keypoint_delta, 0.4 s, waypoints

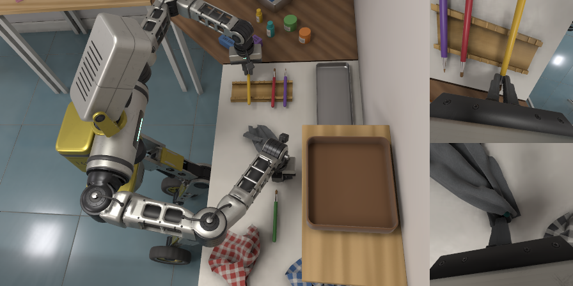R 4 1208 484, 4 100 1, 99 -3 -11, 0. L -78 1160 899, 0 100 0, -100 0 4, 9. Base. Camera 1222, -15 88 46, 98 17 0

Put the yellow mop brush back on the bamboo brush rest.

R501504500494500497503500496 L502500508505500500495500500 B500500500
